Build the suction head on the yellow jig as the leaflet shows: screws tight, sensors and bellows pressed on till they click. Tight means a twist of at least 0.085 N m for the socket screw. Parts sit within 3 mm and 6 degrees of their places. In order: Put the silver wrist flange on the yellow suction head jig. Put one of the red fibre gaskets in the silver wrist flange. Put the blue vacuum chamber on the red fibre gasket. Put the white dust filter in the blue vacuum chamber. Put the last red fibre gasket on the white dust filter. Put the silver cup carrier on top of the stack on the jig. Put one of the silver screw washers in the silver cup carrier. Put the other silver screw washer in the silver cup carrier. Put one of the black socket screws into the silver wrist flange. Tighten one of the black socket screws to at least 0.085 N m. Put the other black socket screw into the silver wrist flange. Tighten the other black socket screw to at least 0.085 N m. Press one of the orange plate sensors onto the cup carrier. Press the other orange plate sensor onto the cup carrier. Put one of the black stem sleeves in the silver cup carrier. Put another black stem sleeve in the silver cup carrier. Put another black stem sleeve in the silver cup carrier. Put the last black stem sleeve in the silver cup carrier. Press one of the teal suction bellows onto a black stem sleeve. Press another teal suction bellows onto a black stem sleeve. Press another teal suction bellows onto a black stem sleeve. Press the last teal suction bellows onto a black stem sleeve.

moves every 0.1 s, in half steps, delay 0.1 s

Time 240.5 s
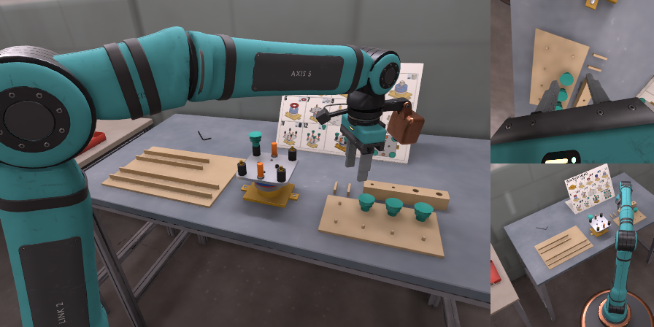C531 R559600394499600501486499599052

R526546481
R507536493
R498522499
R497512501
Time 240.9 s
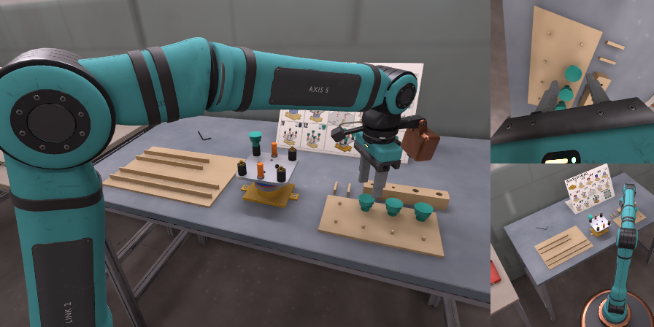C531 R564608391500600500486500599052

hold
hold
hold
R498496499
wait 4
R497496501
hold
hold
R494520501
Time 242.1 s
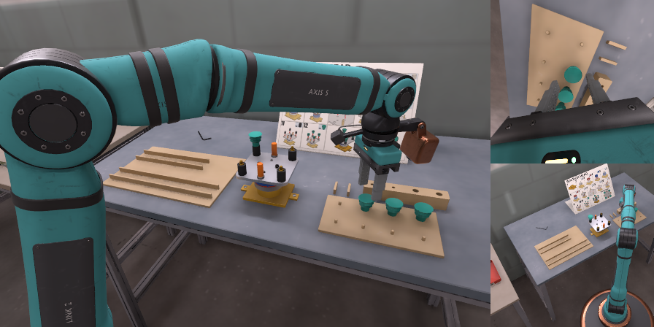C531 R564609391500600500486500599052

R493540503
R495550504
R496542502
R497526501
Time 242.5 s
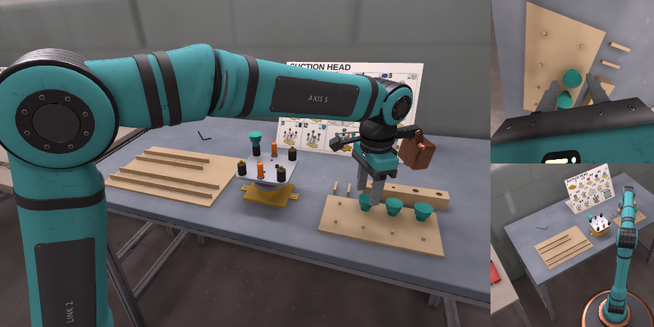C531 R564614391500600500486500599052

hold
hold
hold
hold
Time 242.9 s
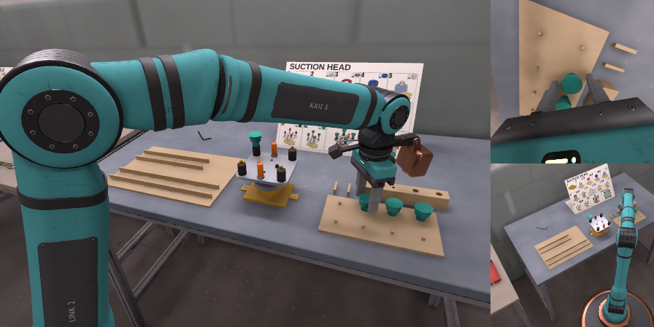C531 R564618392500600500486500599052

R497496498500500500460
R498496499500500500460
R498496499500500500461
hold
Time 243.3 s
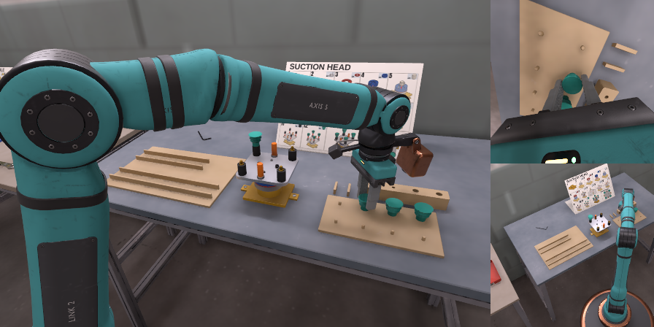C531 R564618391500600500486500599033

R497486501
R497466501
R492442502
R483424504
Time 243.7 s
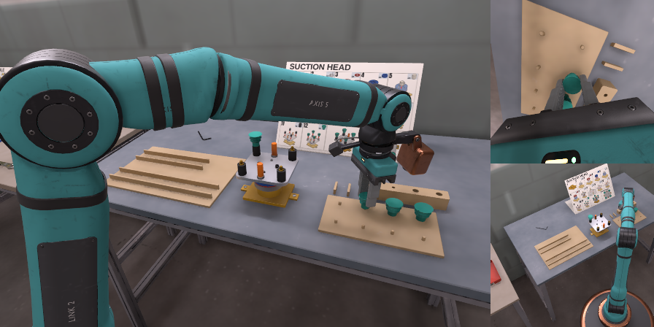C531 R564615392499600500486500599031

R457414509
R424408517
R391408524
R368412531
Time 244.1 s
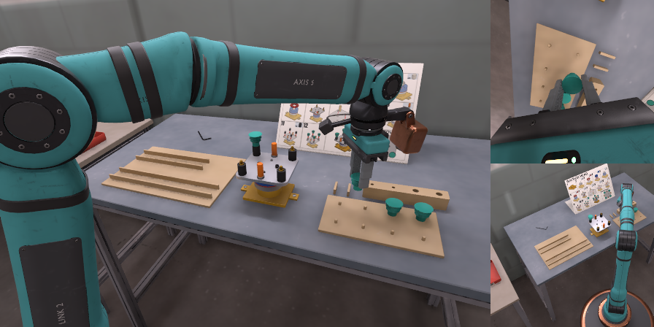C531 R556601393500600500486500599034

R357422534
R350430534
R347436535
R344440536
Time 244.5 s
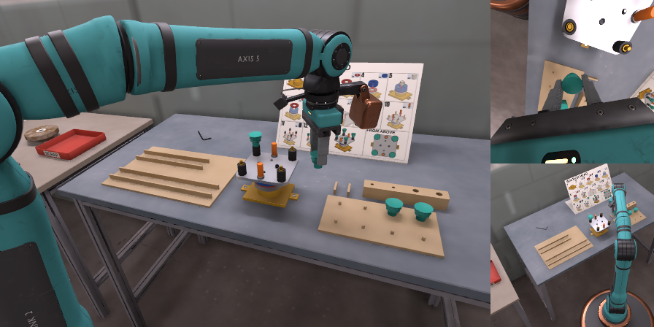C531 R532588399500600500486500599035

R344446536
R344450536
R352462534
R372474529
